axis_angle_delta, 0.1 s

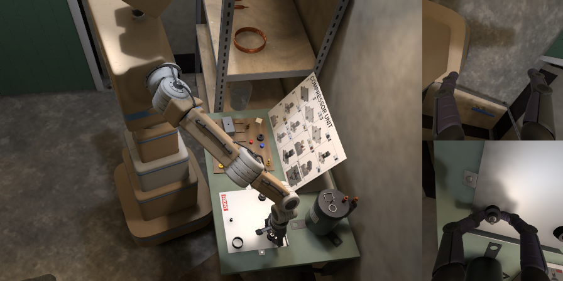R 274 -635 820, 0 -1 -100, -2 100 -1, 22, tips 0 -19 144, 0 19 145. L -72 402 619, -13 10 -99, -33 93 14, 126, tips 0 75 146, 0 -74 147. Base. Camera -159 -961 2181, 23 49 -84, 93 -37 4

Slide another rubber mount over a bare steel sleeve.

right position: 0.0 0.1 0.0; gripper: 0.8; thumb: 0.0 1.1 -0.5; index: 0.0 -1.6 -0.7
left position: 0.0 0.0 0.0; rotation: -0.96 0.27 -0.03 0.1
base: 0.0 0.0 0.0
